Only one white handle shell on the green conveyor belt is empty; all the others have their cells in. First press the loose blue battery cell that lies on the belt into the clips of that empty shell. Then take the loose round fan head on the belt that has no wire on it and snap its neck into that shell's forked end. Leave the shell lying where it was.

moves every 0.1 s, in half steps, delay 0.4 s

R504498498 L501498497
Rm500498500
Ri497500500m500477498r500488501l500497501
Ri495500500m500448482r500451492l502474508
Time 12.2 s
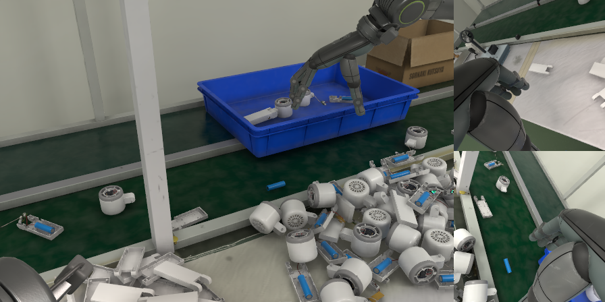C529 R551593466500600500406500533114t518487647i525624648m505625649r485625645l467623622e659548482 L438606305500600500594500467114t518513647i525376648m505375649r485375645l467377622e505613256

Ri494500499m502436454r502430465l507437495
R503496497m503454449r503441437l509428462
Rm502480464r503473445l506454446
Rr501495470l501487457
Rm500499492l499502481
Rr500500498l500502495
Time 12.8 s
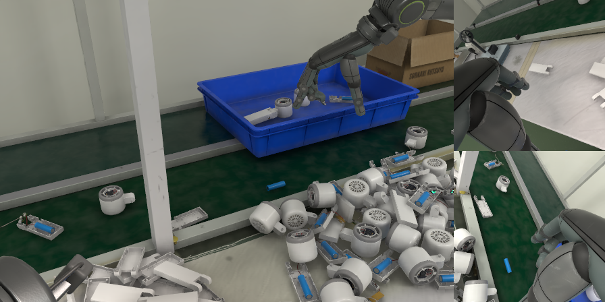C529 R551593466500600500406500533083t518487647i519620649m506556607r487553609l473559617e659548482 L438606305500600500594500467114t518513647i525376648m505375649r485375645l467377622e505613256

R504492498r500500499l501500498 L501494497
R504480498l501500498e494498501 L501482497e501484502
R504464498e494480501 L501464497e501466502
R504446498e494464501 L503446497e499448503
R504432498e496448500 L503434497e495438502
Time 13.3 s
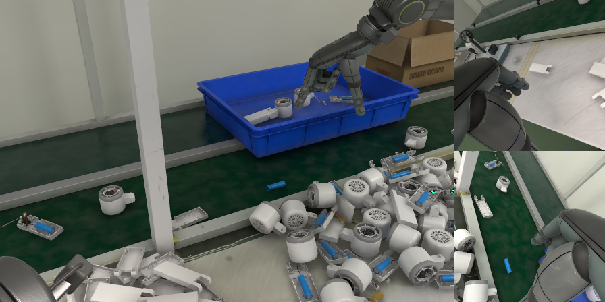C529 R551593466500600500406500533080t518487647i519619649m507552589r488548579l474547573e659548482 L438606305500600500595500467114t518513647i525376648m505375649r485375645l467377622e505613256

R504430498e494446501 L504432498e495438502
R504436498e494454501 L501438497e497442503
R503442497e495460502 L501444497e499444503
R504446498e495462502 L501446497e501446502
R504444498e495462502 L501446497e501446502
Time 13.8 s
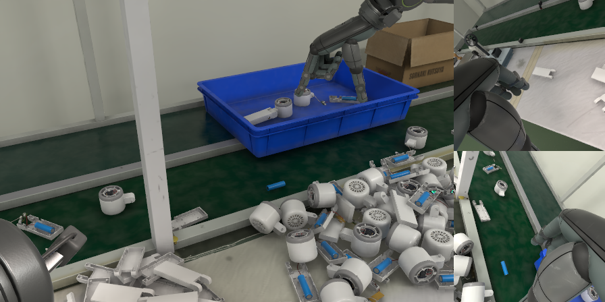C529 R551582466500600500406500533080t518487647i519619649m507552589r488548579l475547571e659537482 L438596305500600500594500467114t518513647i525376648m505375649r485375645l467377622e505603256

R504446498e495464502 L501448497e502448504
R503456497e494476501 L501456497e506454504
R503472497
hold
hold
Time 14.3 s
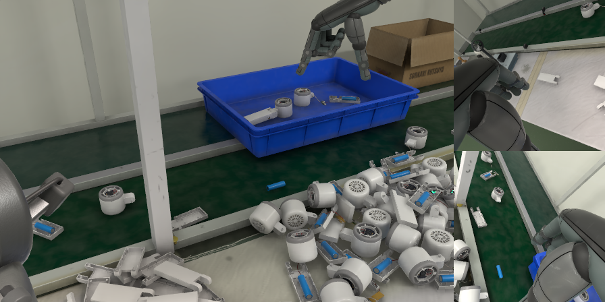C529 R551572466500600500406500533080t518487647i519619649m507552589r488548579l475547571e659528482 L438586305500600500594500467114t518513647i525376648m505375649r485375645l467377622e504594256

hold
hold
L503496497
hold
R504498498t500503501i499503499
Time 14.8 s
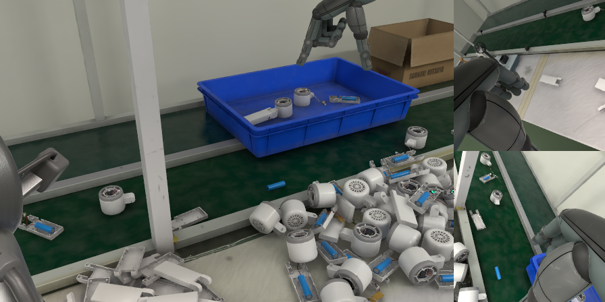C529 R551568466500600500406500533080t518487647i519619649m507552589r488548579l475547571e659523482 L438582305500600500595500467114t518513647i525376648m505375649r485375645l467377622e505588256

R497514503500506500500
R492532506499512503500t500504501i499500500
R486546508499516503500t500504501i500498501m500500499
R485552511499518503500t500509502i500492502m500500497r500500498l500500498
R483554512499518503500t500502500i500499500m500500499r500501500l501500500
R484554509499518503500t500502500i500499500r500501500
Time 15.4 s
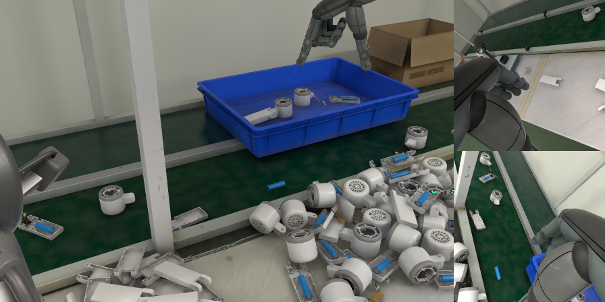C529 R551569466500600499406500534078t518490648i518620649m507552589r488548579l475547571e657528482 L438581305500600500595500467114t518513647i525376648m505375649r485375645l467377622e505588256

R484554509499518503500t500510502i501491502m500500499r500500499l500500499
R484554509499518503500t500499499i500501499m500500501r500500501l500500501
R483554510497520503500t500500499i500501499l500500501 L501498497
R483556510496520502500t500497498i500503498r500500501l500500501
R483556510498520501500t500501499i500500498
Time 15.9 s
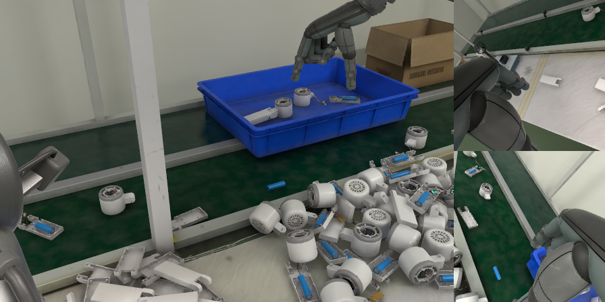C529 R547580469498600498411499546070t518496649i518616650m507552587r488548578l475547571e652550480 L438581305500600500594500467114t518513647i525376648m505375649r485375645l467377622e505588256

R483554510499518503500t500504500i500499498
R483554512499518503500t500505500
R485554511499518503500t500505500i500496499
R484556509499518503500t500504500i500497500
R483556510499520503500t500504500i500496500
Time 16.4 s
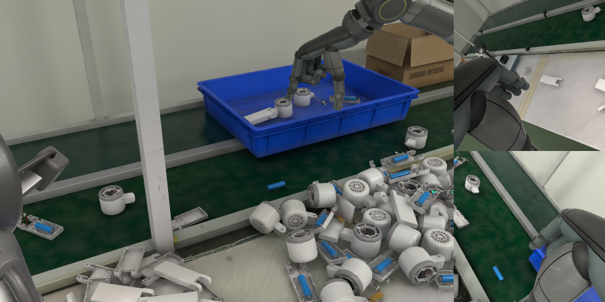C529 R543591471496600496418499557065t518498648i518611651m507552588r488548579l474547571e648565476 L438581305500600500595500467114t518513647i525376648m505375649r485375645l467377622e505588256

R483556510499520503500t500504500i500496500
R483554510499520503500t500505500i500496500
R484554509499518503500i500497500
R484554509499518503500t500504499i500496496
R483554510499518503500t500504496
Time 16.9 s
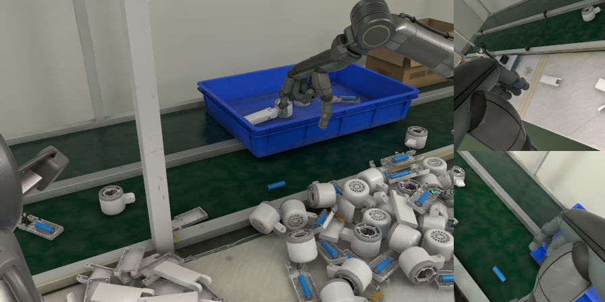C529 R539605474494600495427499568055t518505648i518605650m507552588r488548579l474547571e642583467 L438581305500600500595500467114t518513647i525376648m505375649r485375645l467377622e505588256

R483554510499518503500t500505494i500496493
R483554510499518503500t499504493i499495492
R483556510499520503500t499504492i499495491
R483554510499520503500t500505490i500496492
R484552509499520503500t501505490i501496492
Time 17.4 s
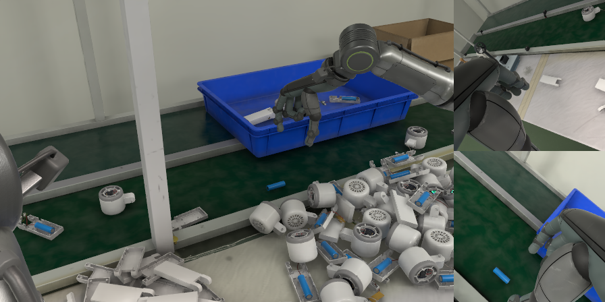C529 R535616477491599494436499577044t518513646i518598646m507552588r488548579l474547571e638594458 L438581305500600500595500467114t518513647i525376648m505375649r485375645l467377622e505588256

R486550508499518503500t501505491i501496493
R488548508499518503500t501505495i501496496
R490550507499514503500i501496499
R489552505499510503500t501504500i501495500
R494554505t500502500i500495500
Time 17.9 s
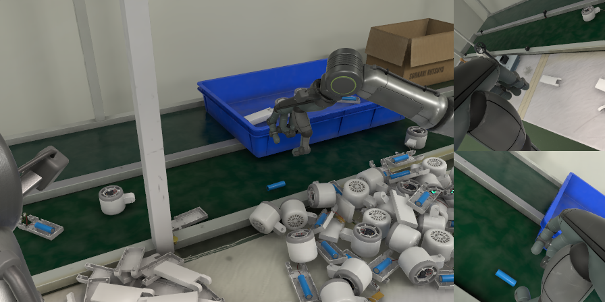C529 R531628480489599494448500585032t519521631i519590632m507552588r488548579l474547571e633602450 L438581305500600500595500467114t518513647i525376648m505375649r485375645l467377622e505588256

R495556502500504500500t500503500i500495500
R498552501t500504500i500495500
R499548498t501504500
R502534499i500497500
Rt501503500
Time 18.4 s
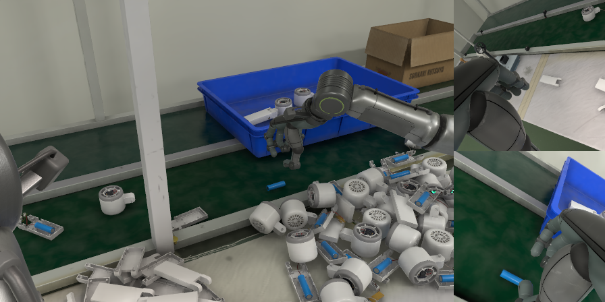C529 R529639481487599493455500589023t520526628i520583630m507552588r488548579l474547571e631608444 L438581305500600500595500467114t518513647i525376648m505375649r485375645l467377622e505588256

Rt500503500i500499500
R501498497t500500499i501497499l501500499
Rt500499500i500499500l501500500
Rt500499500
Rt500502500
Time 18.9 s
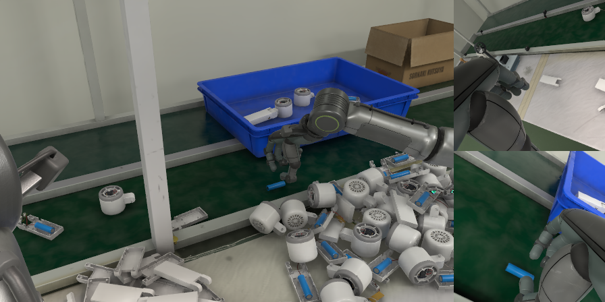C529 R529648482488599493455500590016t520531628i520578630m507552588r488548579l474547571e630610441 L438581305500600500595500467114t518513647i525376648m505375649r485375645l467377622e505588256

Ri500501500
R503494497
hold
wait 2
R499518503
R498538505
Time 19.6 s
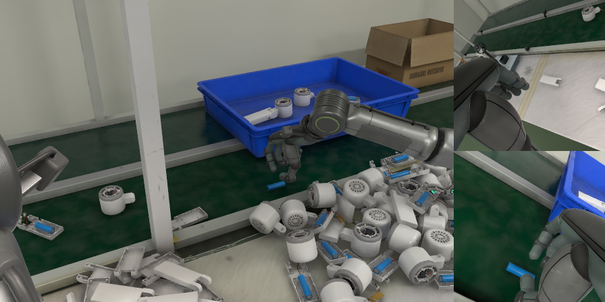C529 R529647481488599494456500590013t520534628i521578630m507552588r488548579l475547571e631610441 L438581305500600500595500467114t518513647i525376648m505375649r485375645l467377622e505588256

R498546505
R499542503
R500532500
R501526497
R501516497
hold
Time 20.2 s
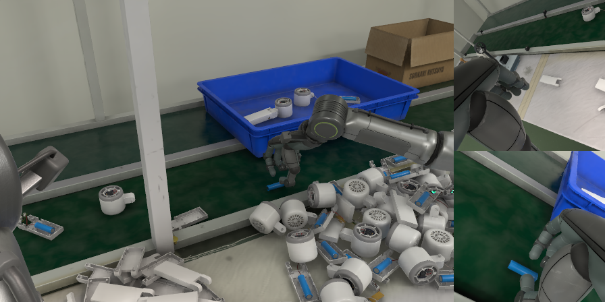C529 R528653482488599494455500590013t520534628i521578630m507552588r488548579l475547571e630612439 L438581305500600500595500467114t518513647i525376648m505375649r485375645l467377622e505588256

hold
hold
hold
R502502499
R502506499
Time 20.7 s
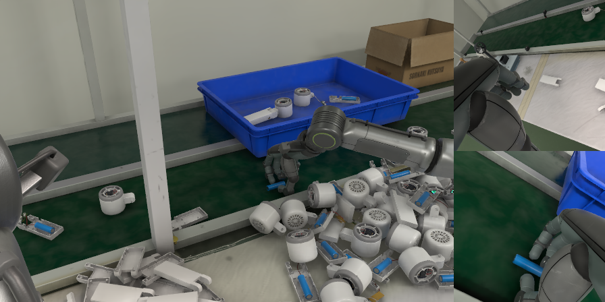C529 R528658482488599494455500590013t520534628i521578630m507552588r488548579l475547571e630613437 L438581305500600500595500467114t518513647i525376648m505375649r485375645l467377622e505588256

hold
hold
hold
hold
R502500499i500499500
Rt500504500i500495500
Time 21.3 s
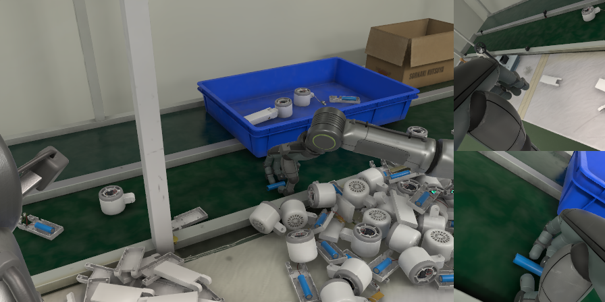C529 R528658483487599494456500590013t520534627i521578629m507552588r488548579l475547571e630613437 L438581305500600500595500467114t518513647i525376648m505375649r485375645l467377622e505588256

R501498497
hold
Rt500502500i500495500
hold
Rt500501500i500495500
Rt500502500i500495500
Rt500503500
Rt500503500i500501500
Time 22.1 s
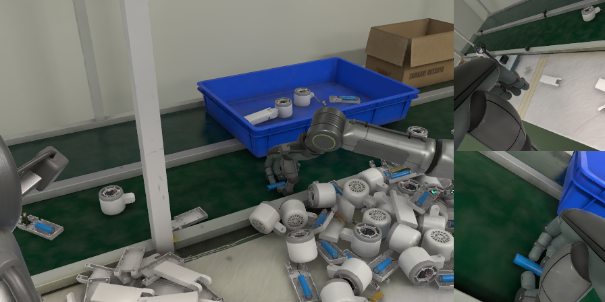C529 R528658483488599494456500590006t521538628i521572629m507552588r488548579l475547571e630613437 L438581305500600500594500467114t518513647i525376648m505375649r485375645l467377622e505588256

R502500499t500500499i500499499l500500499
Rt501502499i501496498m500500497r500500497l500500497
R502498499m500500496r500500496
R502488499t500503499l501500497
R502478499m500500496r500500497l501501497
